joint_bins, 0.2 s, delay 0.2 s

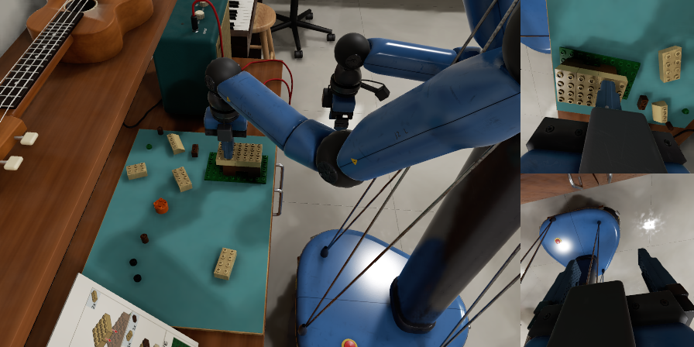R joints 0 -41 138 0 -97 0, 190 -215 808, 0 0 -100, 0 -100 0, 94. L joints -43 26 70 0 -96 133, 455 -129 789, 0 0 -100, 100 1 0, 0. Torso joints 662. Base. Camera 331 558 1510, 4 -65 -76, -100 -8 1

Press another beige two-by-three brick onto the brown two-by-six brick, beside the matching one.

127 127 129 128 129 129 255 128 127 134 128 123 128 1 128 128 128 128
